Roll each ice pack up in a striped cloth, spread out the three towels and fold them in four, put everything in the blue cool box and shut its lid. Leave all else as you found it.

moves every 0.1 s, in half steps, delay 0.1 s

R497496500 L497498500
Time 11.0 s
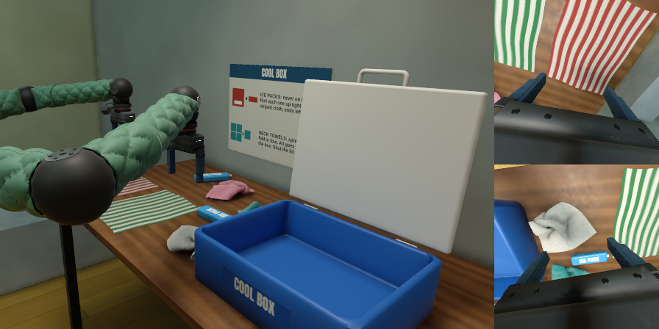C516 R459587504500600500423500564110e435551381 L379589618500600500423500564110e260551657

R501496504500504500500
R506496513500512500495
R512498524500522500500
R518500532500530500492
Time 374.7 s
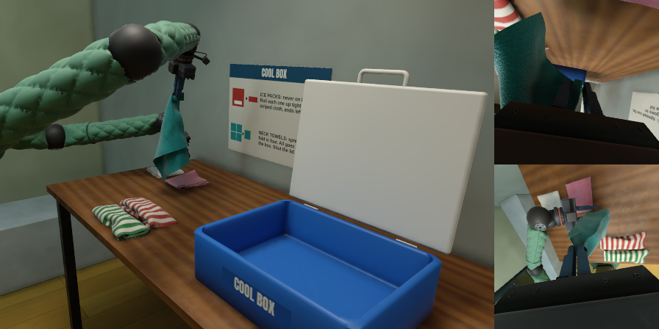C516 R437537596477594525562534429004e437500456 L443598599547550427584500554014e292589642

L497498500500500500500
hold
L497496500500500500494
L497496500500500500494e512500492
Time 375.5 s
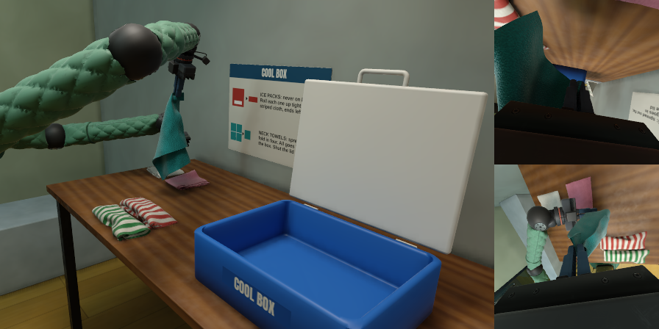C516 R437537596477594525562534429004e437500456 L443598599547550427584500554004e292588642

hold
hold
hold
hold
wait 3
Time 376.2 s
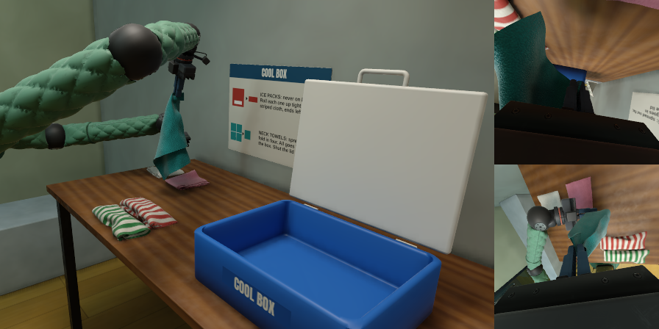C516 R437537596477594525562534429004e437500456 L443598599547550427584500554004e292588642

hold
hold
hold
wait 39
R494496500 L485490507503500500500
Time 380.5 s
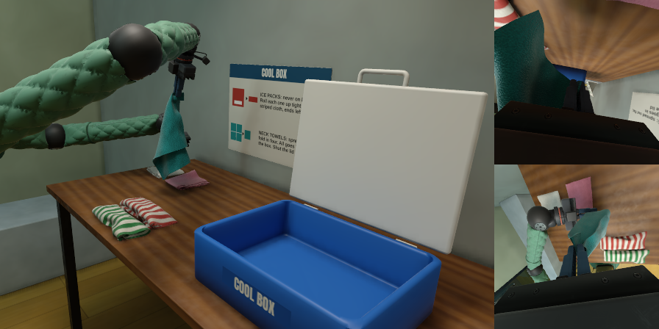C516 R437537596477594525562534429004e437500456 L443598599547550427584500554004e292588642

R492496497499500498500 L472484516504498502500
R486494496 L456476525507496505500
R482492497499498498500 L447472527509496508500e466470522
R480494499 L441468533511498506500e464466523
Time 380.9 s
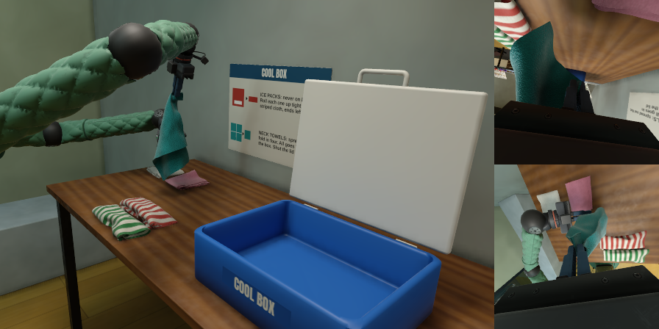C516 R436536595478594525562533429005e437499456 L437595603547554430583500556004e287586645

R479496497499498498500 L441468533511498506500e463468521
R479496497499498498500 L442472531509496508500e466472519
R477496498499498498500 L442470531509496508500e465474517
R473496499500498497500 L441470530511498506500e466472516
